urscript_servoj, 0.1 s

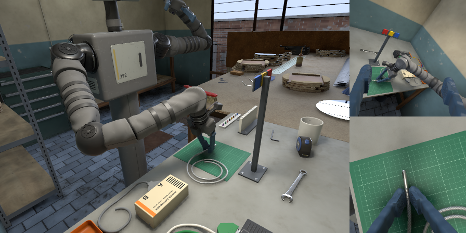R joints 57 21 -66 99 -146 102 -48, 498 31 21, 3 34 -94, 99 -10 0, 6. L joints 50 78 50 143 -81 108 33, 197 248 527, 73 -60 -33, -47 -79 40, 124. Camera 871 -576 495, -61 67 -42, 76 65 -5
servoj([0.9877, 0.3668, -1.1543, 1.7284, -2.5455, 1.7791, -0.8333]) # right
rq_move(242) # right
servoj([0.8801, 1.3638, 0.8773, 2.5014, -1.4159, 1.8840, 0.5829]) # left
rq_move(0) # left

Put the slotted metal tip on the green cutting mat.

rq_move(193) # right
